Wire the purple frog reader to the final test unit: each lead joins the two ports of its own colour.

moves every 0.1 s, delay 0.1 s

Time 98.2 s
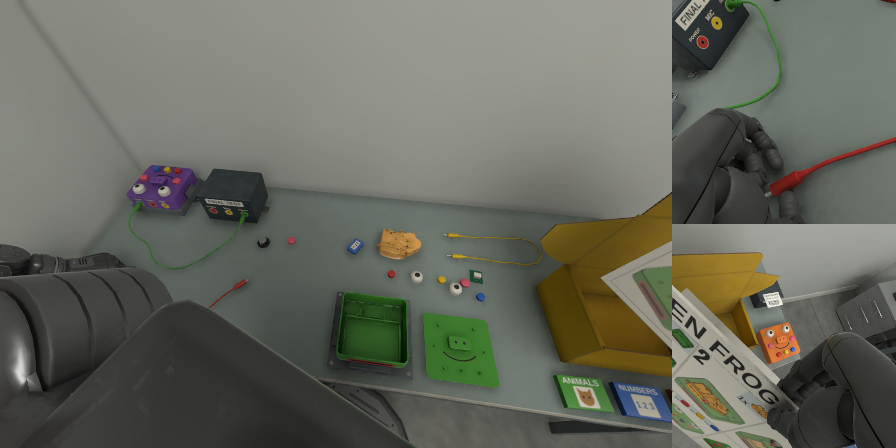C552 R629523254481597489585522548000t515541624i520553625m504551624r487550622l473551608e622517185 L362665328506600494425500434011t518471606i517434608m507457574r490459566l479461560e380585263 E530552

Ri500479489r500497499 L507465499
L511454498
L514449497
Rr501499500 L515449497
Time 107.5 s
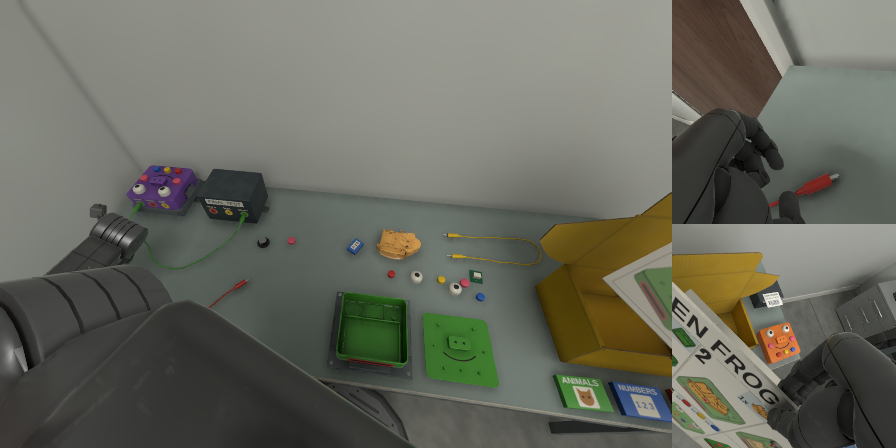C552 R629523254481597489585522548000t515541624i519553625m505552624r487549622l473551608e622517185 L366656324487598516576500564011t518471606i517434608m507457574r490459566l479461560e386595256 E530552

Rt502530484m500493496 L494523507e501503507
L495522505500502501500
L498515503
L499509502500501500500
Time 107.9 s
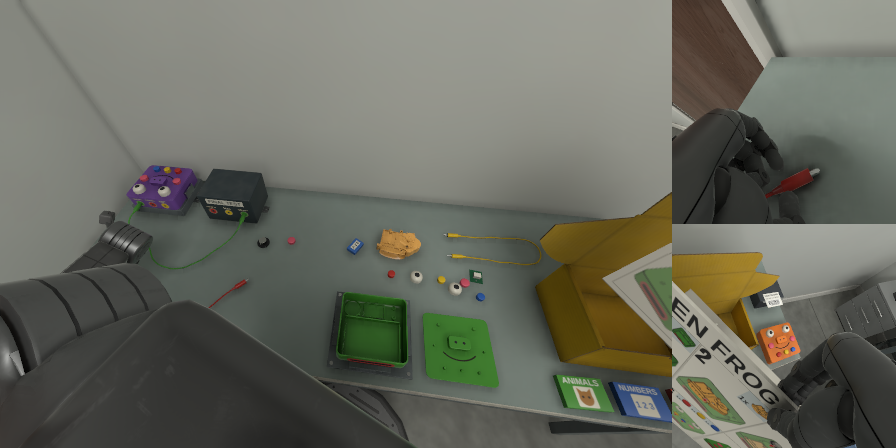C552 R629523254480597489585522548000t515541624i519553625m505551624r487549622l473551608e622517185 L364664326487598516579500562011t518471606i517434608m507457574r490459566l479461560e387597259 E530552

L500504501
hold
L501500500
Lt499498500i500503500
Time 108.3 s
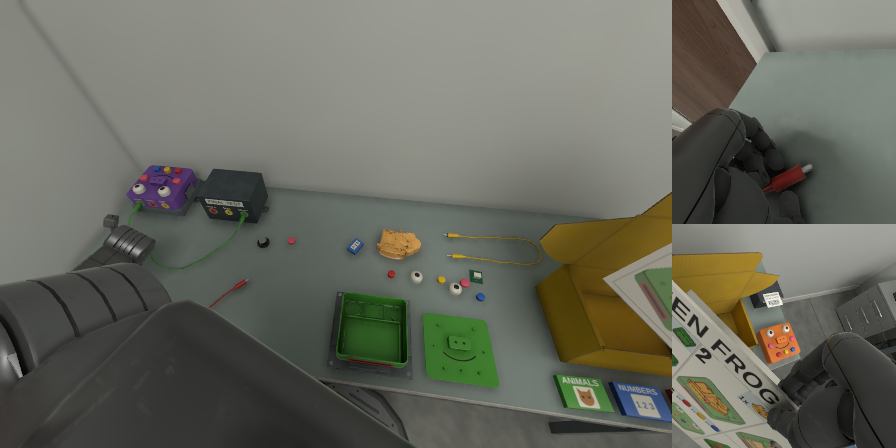C552 R629523254481597489585522548000t515541624i519553625m505552624r487549622l473551608e622517185 L363667326487598517579500561011t518471606i517434608m507457574r490459566l479461560e387597259 E530552

Lt500495500i501505500
hold
Li501505500
Li501505500
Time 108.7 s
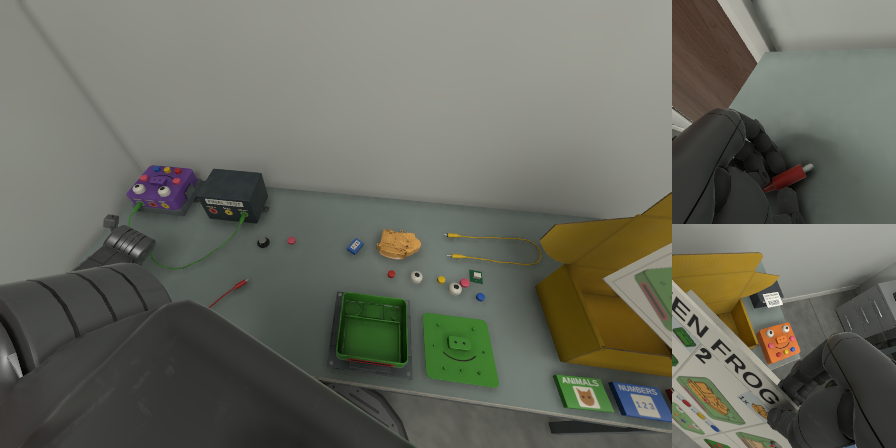C552 R629523254481597489585522548000t515541624i519553625m505552624r487549622l473551608e622517185 L363667326487598517579500561006t518468606i518438608m507457574r490459566l479461560e387597259 E530552

Lt499499500i500505500
Lt500501500i499500500
Lt500499498i500502498m500500499l500500499
Lt501496497i501505497m500500497r500500497l500500497
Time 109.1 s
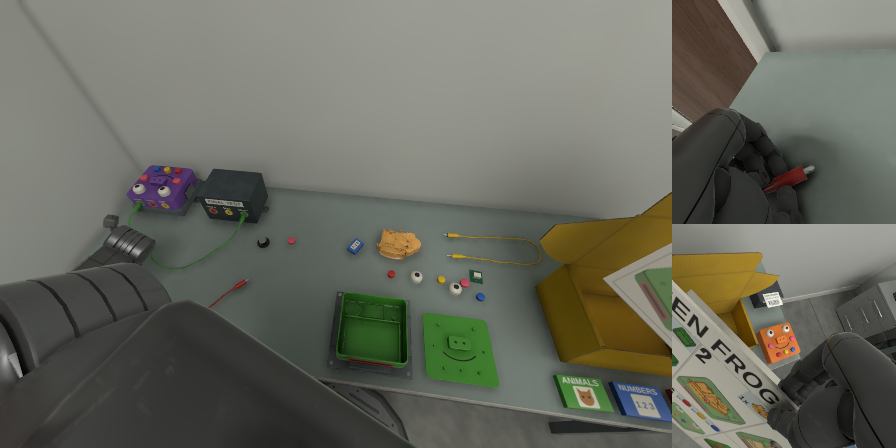C552 R629523254481597489585522548000t515541624i519553625m505552624r487549622l473551608e622517185 L363667326487598517579500561002t518467606i518442608m507456574r490459566l479461560e387597259 E530552

Lt501494497i502507497
Li501506497m500500497r500500497l501500497
Lt500493498i501507497m500500497r500500497l501499498
Lm500500497l501499498
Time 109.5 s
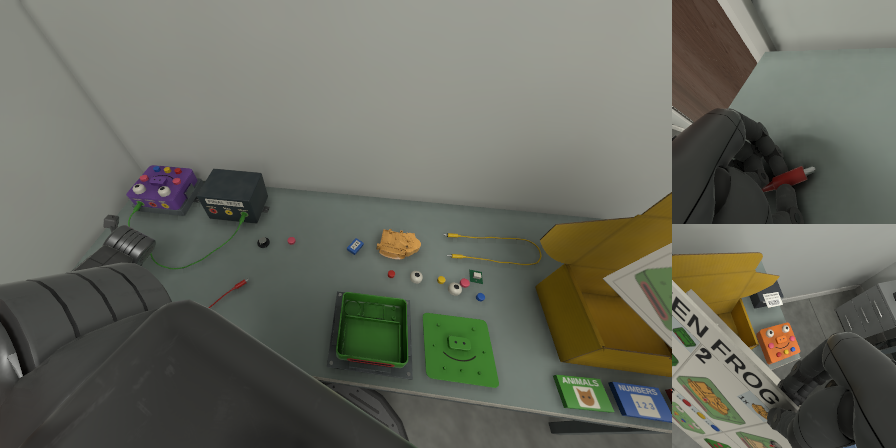C552 R629523254481597489585522548000t515541624i519553625m505552624r487549622l473551608e622517185 L363667326487598517579500561001t518465605i519444607m507456571r490460563l479461556e388597259 E530552

Lm500500497r500500497l500500498
Lt501493497m500500497l500500498
Lm500500497r500499497l500500498
hold
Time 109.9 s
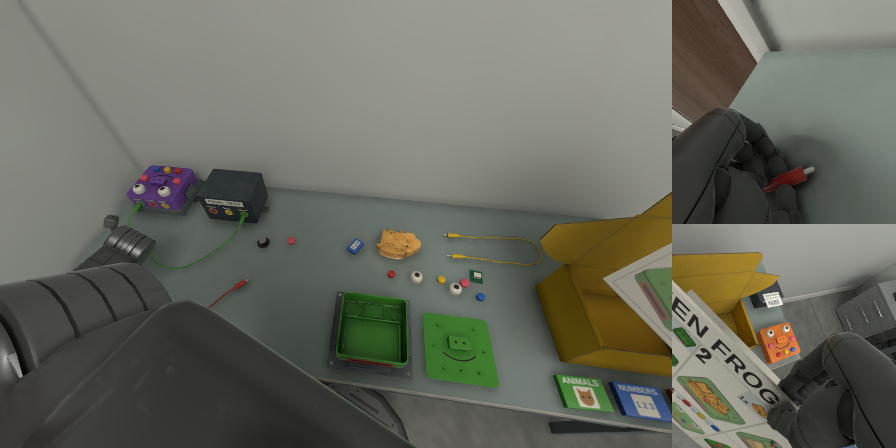C552 R629523254481597489585522548000t515541624i519553625m505552624r487549622l473551608e622517185 L363667326487598517579500561000t517465606i519444608m507456567r490460559l479460554e387597259 E530552

Lm500500497l500499498
L500498501t501489495i502511494m500499498r499499499l500499499
L500496501t502487494i503512493l500499499
L500491503500501501500t502486493i503513492m500499499r500499499
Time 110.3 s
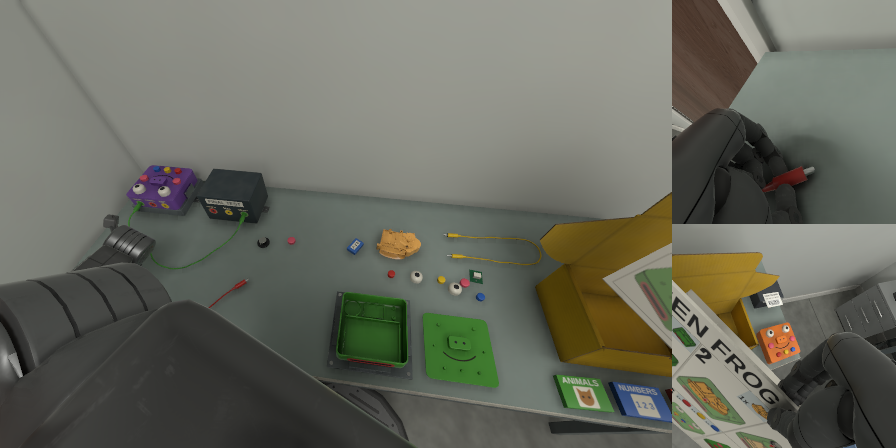C552 R629523254481597489585522548000t515541624i519553625m505552624r487549622l473551608e622517185 L363667326487598517579500561000t517465606i519444607m507456563r490458557l478459552e387597259 E530552

L500485506500503501500r500499499
L499478514501506501500
L498471522501510501500
L497467532502515502500e488481511
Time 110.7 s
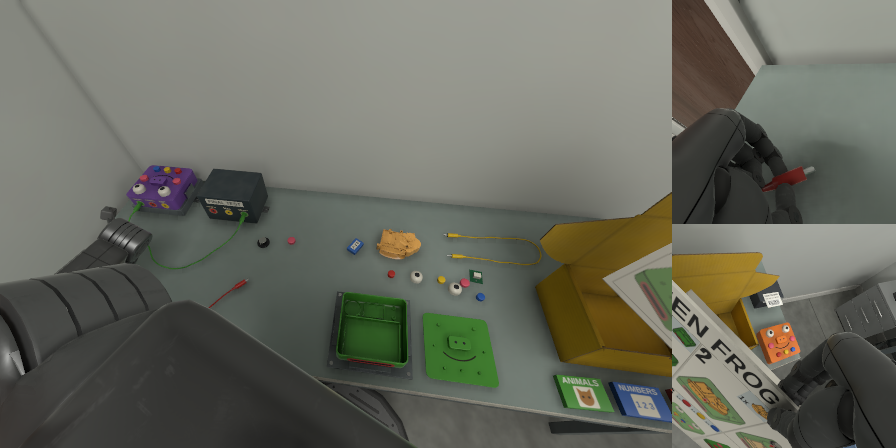C552 R629523254481597489585522548000t515541624i519553625m505552624r487549622l473551608e622517185 L363660330487597518582500557000t518464605i519444607m507455563r490457556l478459551e386596259 E530552

L496464541503519503500e487478515
L496467549504522503500e488479518
L497475553504524503500e491483521
L498487555504525503500e494487523
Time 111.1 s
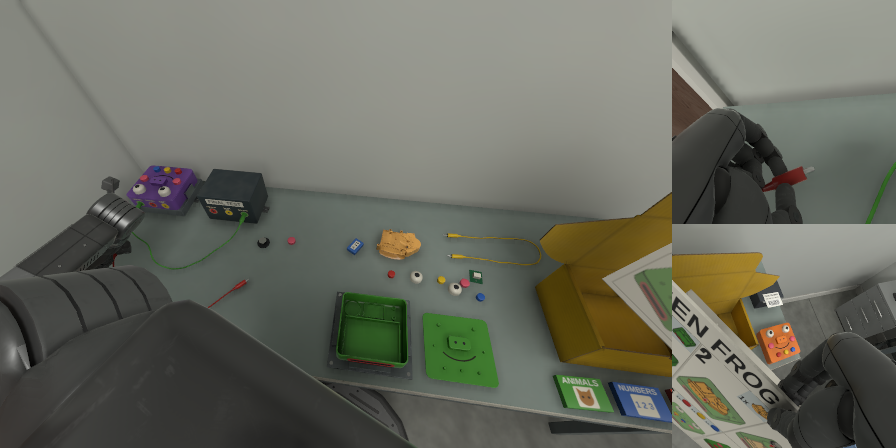C552 R629523254481597489585522548000t515541624i519553625m505552624r487549622l473551608e622517185 L361648346489596525594502534000t518464605i519444607m507455563r490457556l478459551e382588265 E530552

L499499555505524503500e497490524
L500509550505522503500
L501515544504519502500
L501517534503515501500
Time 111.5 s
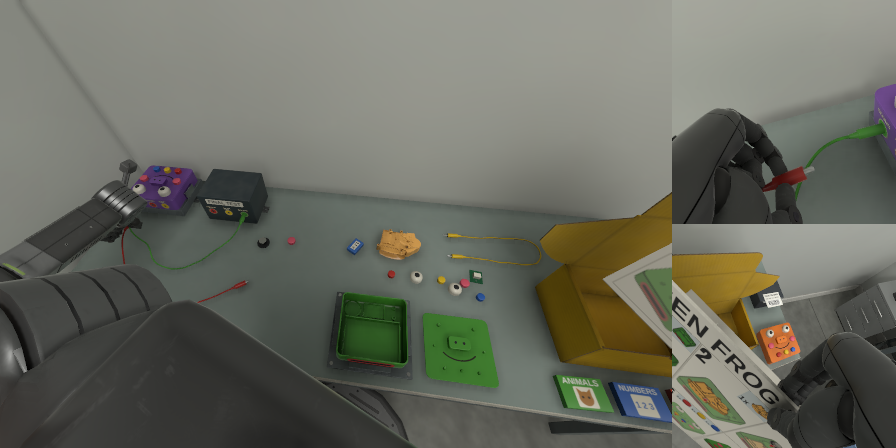C552 R629523254481597489585522548000t515541624i519553625m505552624r487549622l473551608e622517185 L361648366495594533600504504000t518464605i519444607m507455563r490457556l478459551e380584274 E530552

L501513524503510501500
L501509514502506501500
hold
hold
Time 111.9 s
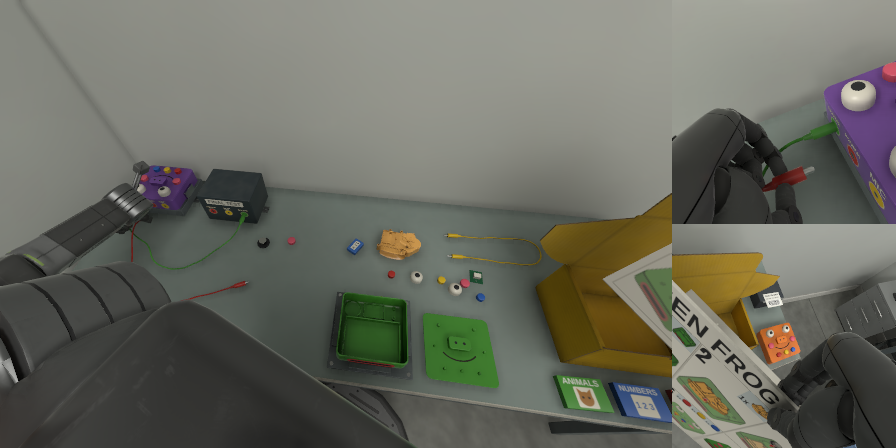C552 R629523254481597489585522548000t515541624i519553625m505552624r487549622l473551608e622518185 L361653375498593536599506491000t518464605i519444607m507455563r490457556l478459551e382585280 E530552

hold
hold
hold
hold
L501500500
